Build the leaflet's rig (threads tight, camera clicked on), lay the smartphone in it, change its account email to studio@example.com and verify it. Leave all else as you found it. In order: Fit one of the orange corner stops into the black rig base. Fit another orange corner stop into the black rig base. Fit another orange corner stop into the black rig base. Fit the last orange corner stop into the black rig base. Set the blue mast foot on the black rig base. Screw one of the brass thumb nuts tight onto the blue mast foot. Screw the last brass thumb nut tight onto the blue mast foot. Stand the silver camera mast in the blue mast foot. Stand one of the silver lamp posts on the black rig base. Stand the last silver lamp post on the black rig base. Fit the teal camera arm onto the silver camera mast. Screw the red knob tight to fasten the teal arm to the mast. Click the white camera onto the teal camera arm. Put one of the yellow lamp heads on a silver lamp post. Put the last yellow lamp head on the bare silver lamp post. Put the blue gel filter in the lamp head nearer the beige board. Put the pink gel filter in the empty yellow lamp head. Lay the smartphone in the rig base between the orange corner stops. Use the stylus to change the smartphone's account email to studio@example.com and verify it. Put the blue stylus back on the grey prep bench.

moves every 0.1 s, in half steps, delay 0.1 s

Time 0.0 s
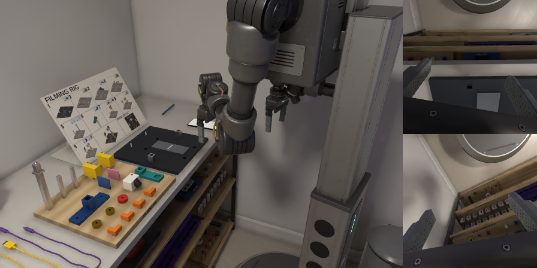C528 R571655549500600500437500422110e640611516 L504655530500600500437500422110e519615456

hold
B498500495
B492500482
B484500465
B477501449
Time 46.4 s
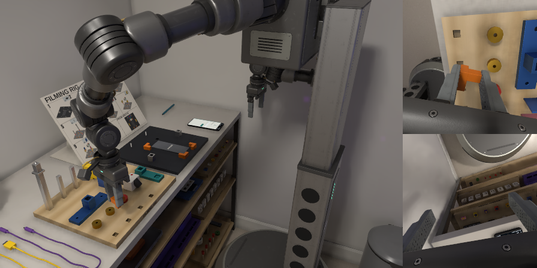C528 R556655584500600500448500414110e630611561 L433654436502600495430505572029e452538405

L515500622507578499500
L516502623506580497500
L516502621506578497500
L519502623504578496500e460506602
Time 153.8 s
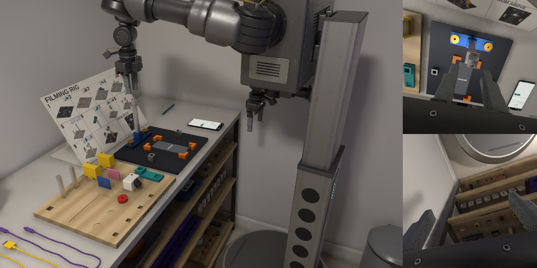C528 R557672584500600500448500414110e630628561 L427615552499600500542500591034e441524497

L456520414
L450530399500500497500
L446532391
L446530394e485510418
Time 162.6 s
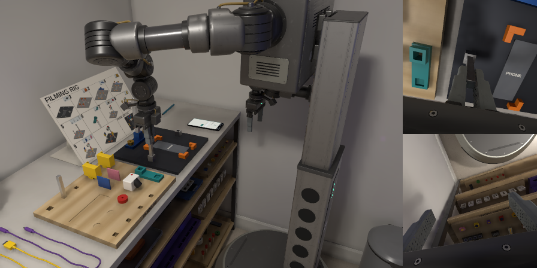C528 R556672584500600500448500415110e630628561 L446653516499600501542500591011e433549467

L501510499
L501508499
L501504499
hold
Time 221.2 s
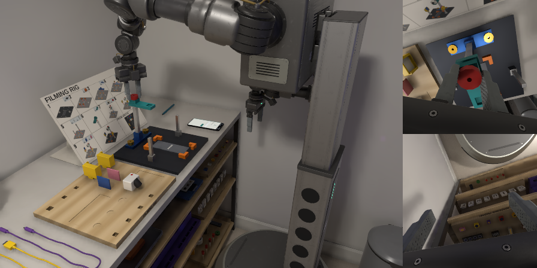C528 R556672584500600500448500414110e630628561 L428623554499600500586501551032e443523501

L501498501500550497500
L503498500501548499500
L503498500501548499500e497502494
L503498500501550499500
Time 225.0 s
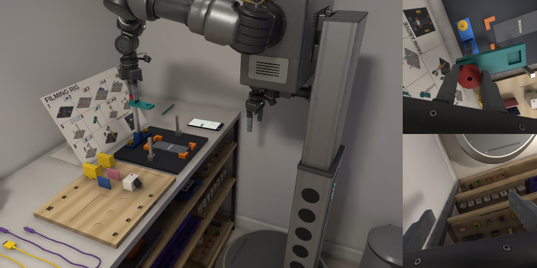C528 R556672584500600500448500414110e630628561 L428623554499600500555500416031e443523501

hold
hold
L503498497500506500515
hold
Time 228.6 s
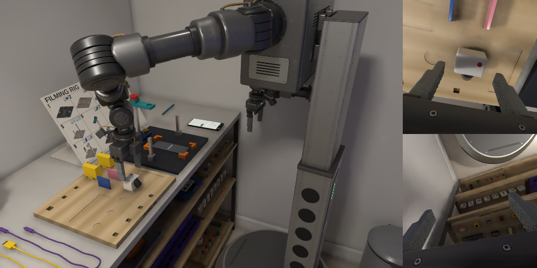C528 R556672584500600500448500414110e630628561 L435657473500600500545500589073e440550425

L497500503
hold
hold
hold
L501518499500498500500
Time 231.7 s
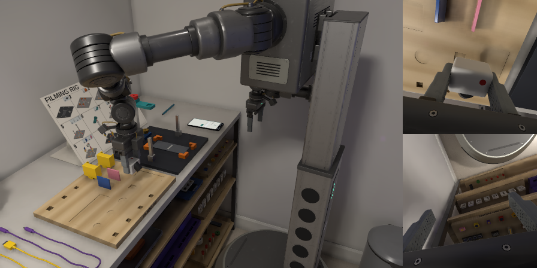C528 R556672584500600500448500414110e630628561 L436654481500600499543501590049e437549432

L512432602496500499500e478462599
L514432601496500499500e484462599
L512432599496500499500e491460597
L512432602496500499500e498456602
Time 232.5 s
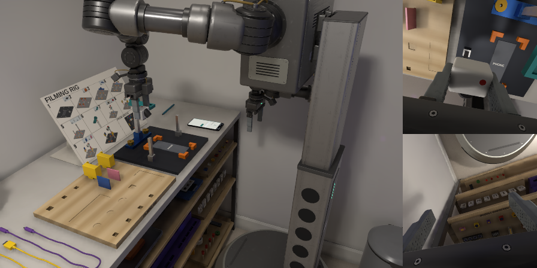C528 R556672584500600500448500414110e630628561 L441625524502600493542505590049e434529475

L511444584499498499500e532452586
L509468569499500499500
L507494551
L502522528
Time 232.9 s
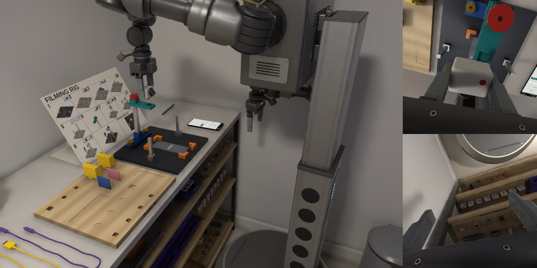C528 R556672584500600500448500414110e630628561 L444614542503600491542507591049e440519493

L500536511500500500500
L500526500
hold
L500500500
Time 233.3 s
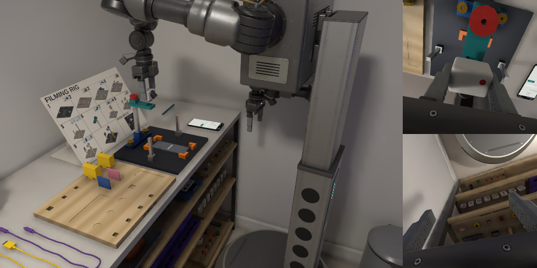C528 R556672584500600500448500414110e630628561 L444619546503600491542507591049e441523497

hold
hold
L500504497
L500508497500502500500
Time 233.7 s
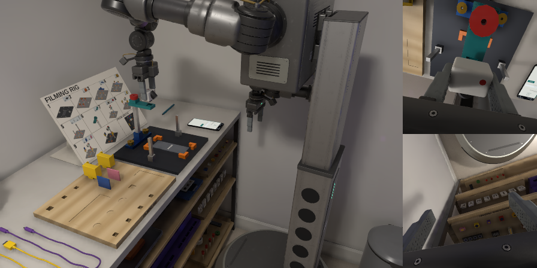C528 R556672584500600500448500414110e630628561 L444619546503600491542507591049e441524497

L500510497
L500510497500502500500
L501510499500502500500
L500510500
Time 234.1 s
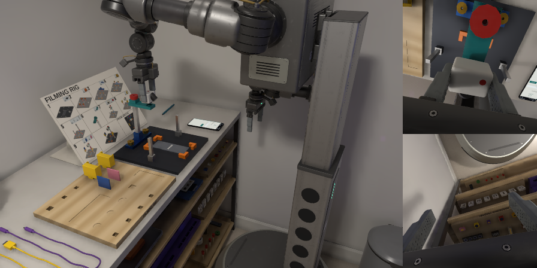C528 R556672584500600500448500414110e630628560 L444621546503600491543507590049e441525497

L500508500
L500504500
L500502503
L500500506
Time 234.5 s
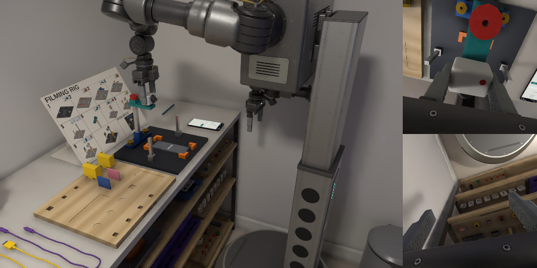C528 R556672584500600500448500414110e630628560 L444623546503600491544507590049e441526497

L498500507
L497500508
hold
L500500500504500501500
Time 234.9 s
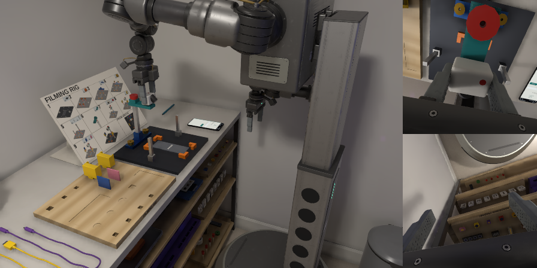C528 R556672584500600500448500414110e630628561 L444623547503600491544507590049e441527499

L500502497507500502500
L501502496508500503500
L503502494510500504500
L502502493510500504500
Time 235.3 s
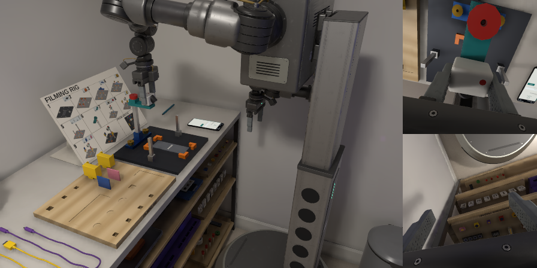C528 R556672584500600500448500414110e630628560 L444624547502600495544504590049e440527496

L501504496507500502500
L501504499
L500504500
hold
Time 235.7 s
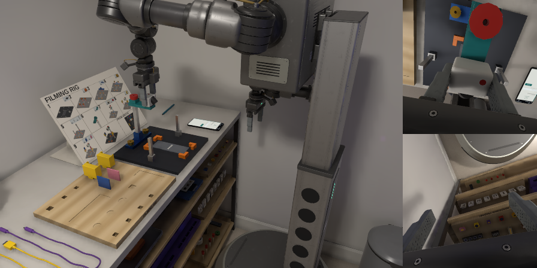C528 R556672584500600500448500414110e630628560 L444624546500600500543500590049e438527492

hold
hold
L500508500
L500512500
L500516500
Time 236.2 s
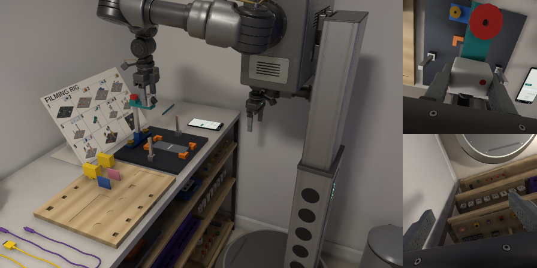C528 R556672584500600500448500414110e630628560 L444624546500600500543500590049e438528492

L499520501
L499524501
L497526500
hold
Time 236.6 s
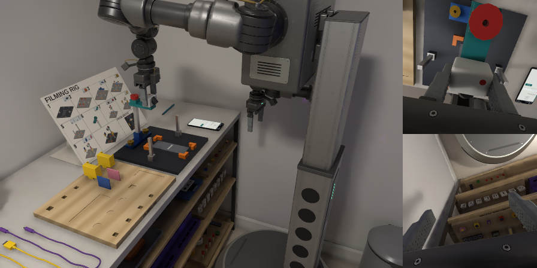C528 R557672584500600500448500414110e630628561 L444625546499600500543500590050e438528492

hold
L496518501
L496510501
L497504500
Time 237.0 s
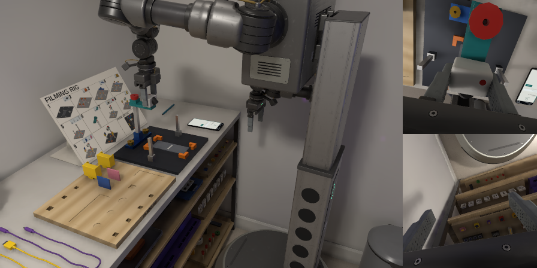C528 R557672584500600500448500414110e630628560 L445625546499600500543500590049e438528492

L497500500
hold
hold
hold
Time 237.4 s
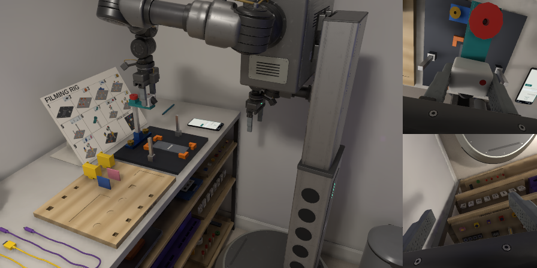C528 R556672584500600500448500414110e630628561 L444625546500600500543500590049e438528492

L501502499500500500515
hold
L500500500
hold
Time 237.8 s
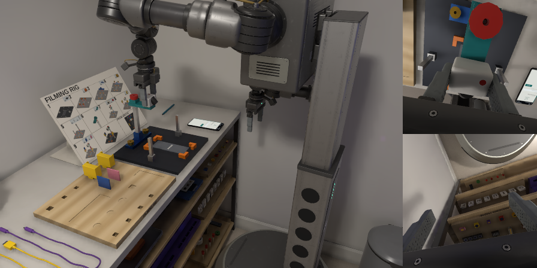C528 R556672584500600500448500414110e630628561 L444625546499600500543500590058e438528492

hold
hold
L500488500
L500466500
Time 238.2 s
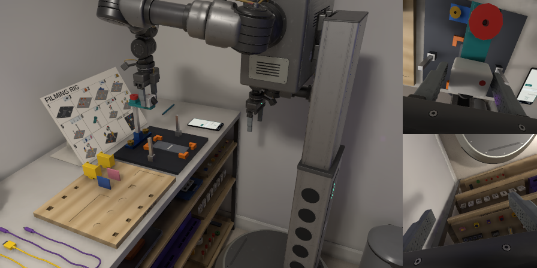C528 R556672584500600500448500414110e630628560 L444625546499600500543500590064e438528492

L500446500e506458494
L500436500e509450495
L499436499500498500500
L496440496500494500500
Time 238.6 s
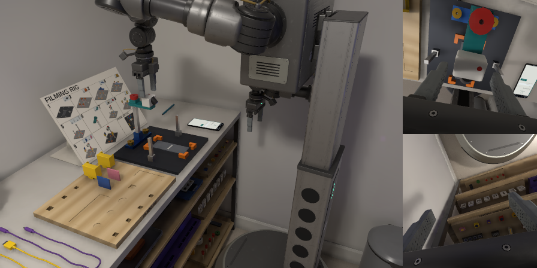C528 R556672584500600500448500414110e630628560 L444613546499600500543500590064e439520491

L488462487499486499516
L476492475499474499500
L463522464500460500500
L451542452500446500500
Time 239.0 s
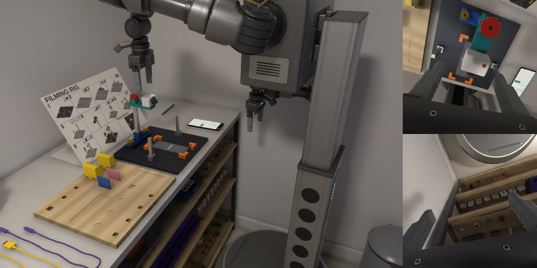C528 R556672584500600500448500414110e630628561 L441607543500600500530500595079e439516487

L443552441500436500500
L436560434500428500500
L433564431500424500500
L432564429500420500500e487548446
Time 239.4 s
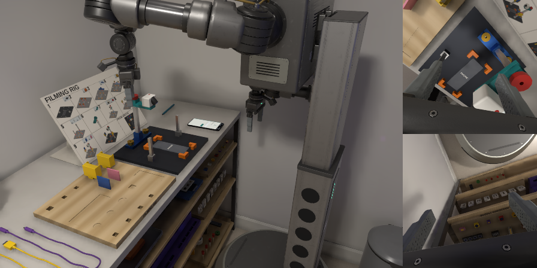C528 R556672584500600500448500414110e630628560 L428619530500600500481500598080e435525476

L433564431500422500500e491542450
L432564429500422500500e494550453
L436564434500426500500e492552457
L442562439499432501500
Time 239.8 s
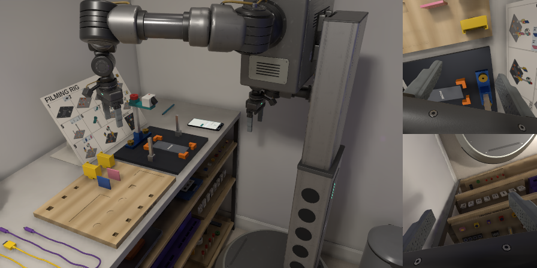C528 R556672584500600500448500414110e630628560 L413633515501600500430501571080e433535465

L454566452500448503500
L472574471501466501500
L486570486500482500500
L496558496
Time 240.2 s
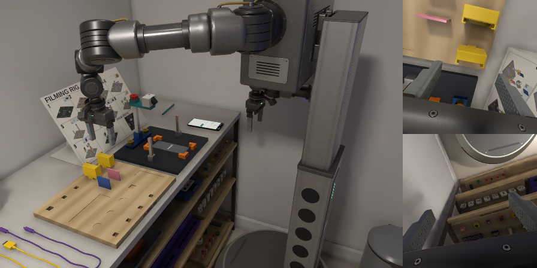C528 R556672584500600500448500414110e630628560 L405648506501600500410501544080e433546461

L500536500
L500516500
L500502500
hold
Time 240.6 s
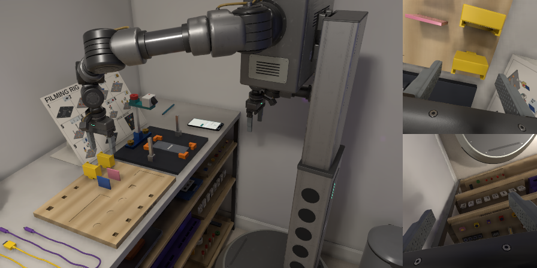C528 R556672584500600500448500414110e630628560 L404654506501600500409501542080e433552463

hold
hold
L500516503
L500534503
L500540500
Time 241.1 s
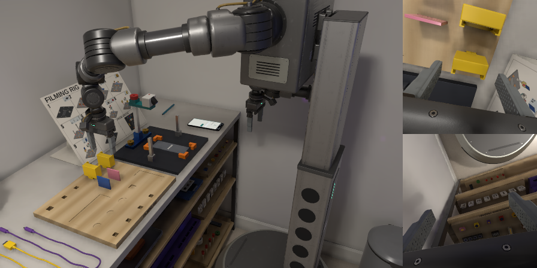C528 R556672584500600500448500414110e630628561 L404655506500600500409500543080e433553463

L499536499
L500534500501500501500
L501530501
L501518501
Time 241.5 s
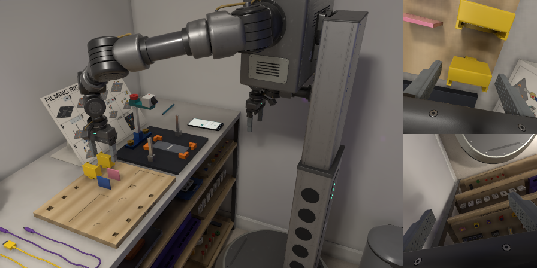C528 R556672584500600500448500414110e630628561 L404664506500600500410500543080e434559465

hold
hold
L500498497500500500460
L499498499500500500460
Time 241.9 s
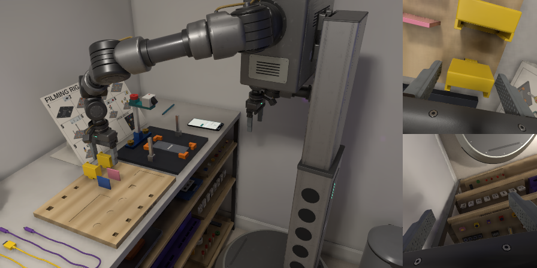C528 R556672584500600500448500414110e630628561 L405666506500600500410500543080e435561466

L500500500500500500460
L501500501500500500460
L500500500500500500460
L500500500500500500490
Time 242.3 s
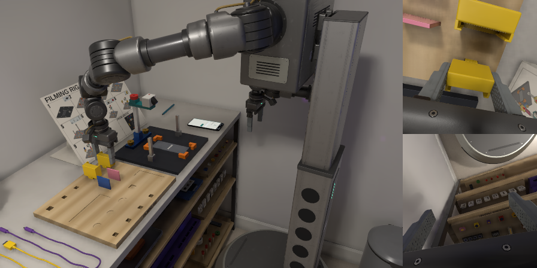C528 R556672584500600500448500414110e630628561 L404666506500600501410500543058e435561466

L500500500500500500490
L500500500500500500490
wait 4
L500482500
L503462500
L511448503e490460484
L527446508499500499500e492458489
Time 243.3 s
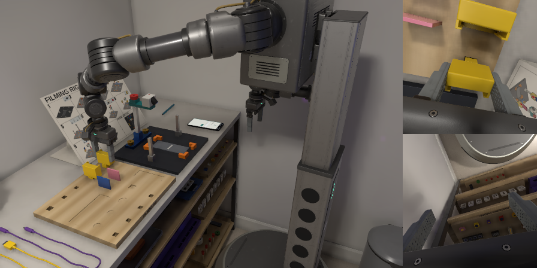C528 R556672584500600500448500414110e630628561 L404662506500600501410500543058e434558464

L548440512496500499500
L569438520494500497500
L580434523492500497500
L587430524490500496500
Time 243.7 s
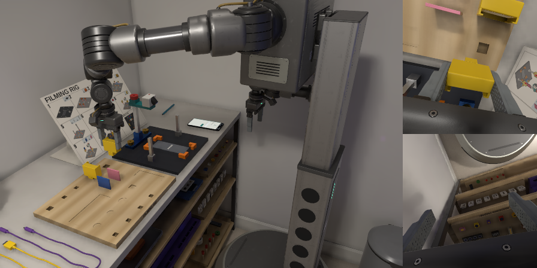C528 R556672584500600500448500414110e630628560 L414650509500600498410501543058e433549461

L590428524490500496500e497446525
L589428526492498497500e501434535
L583432523493498496500e506428544
L575442520493500496500e508440543
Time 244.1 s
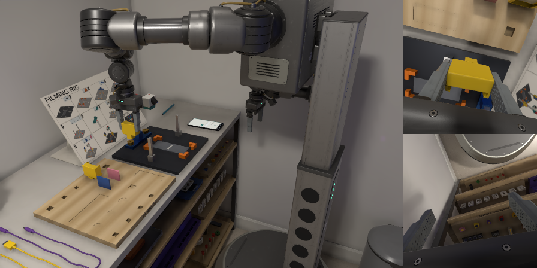C528 R556672584500600500448500414110e630628561 L432635514502600492409505542058e432538465

L559466515493500496500e505466534
L541488511e505480528
L523514506e505492526
L510528502499500499500e501506516
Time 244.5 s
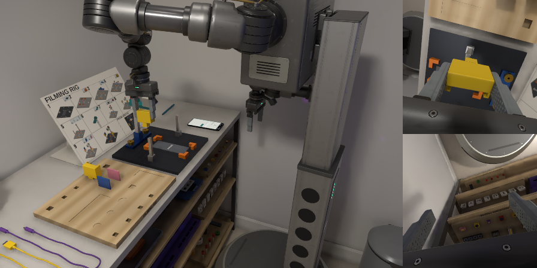C528 R556672584500600500448500414110e630628561 L445627517504599488409508541058e434529473

L504522501e501510513
hold
hold
hold
